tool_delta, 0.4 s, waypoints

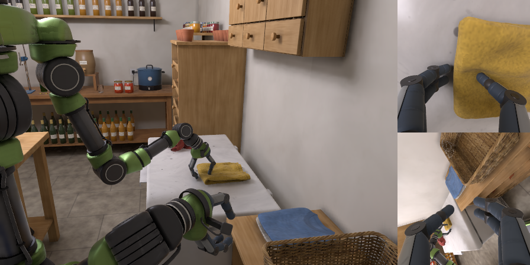R 62 384 508, 57 63 53, -31 76 -57, 34, tips 0 -26 146, 12 25 146, -12 25 147. L 26 613 1205, 11 99 3, 97 -12 23, 46, tips 0 31 146, 12 -30 147, -12 -33 147. Base. Camera 1484, 0 32 95, 100 -1 0

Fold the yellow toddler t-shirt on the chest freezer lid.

R500500501500500500501t500500500i500499500m500500500 L500507505494500500486t500492500i500508500m500505500 B500500500
